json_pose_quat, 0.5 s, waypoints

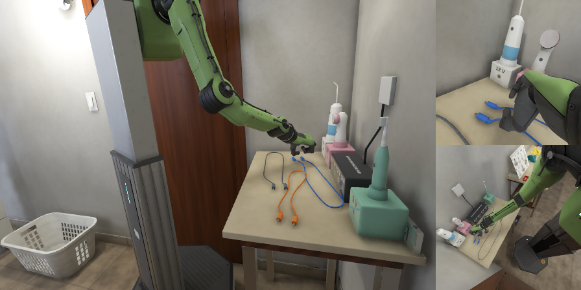R 472 -376 45, 39 18 -90, 76 -62 21, 13, tips 17 27 107, 18 67 108, 6 44 74, -10 40 66. Base. Camera -378 -828 373, 61 74 -27, 75 -65 -9
{"arm": {"position": [0.472, -0.376, 0.045], "rotation": [0.008, 0.871, 0.439, 0.220], "gripper": 0.013, "thumb": [0.017, 0.027, 0.107], "index": [0.018, 0.067, 0.108], "middle": [0.006, 0.044, 0.074], "ring": [-0.010, 0.040, 0.066]}, "base": [0.000, 0.000, 0.000]}

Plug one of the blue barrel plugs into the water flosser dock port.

{"arm": {"position": [0.501, -0.366, 0.026], "rotation": [-0.020, 0.891, 0.399, 0.215], "gripper": 0.014, "thumb": [0.017, 0.026, 0.107], "middle": [0.006, 0.044, 0.075]}}
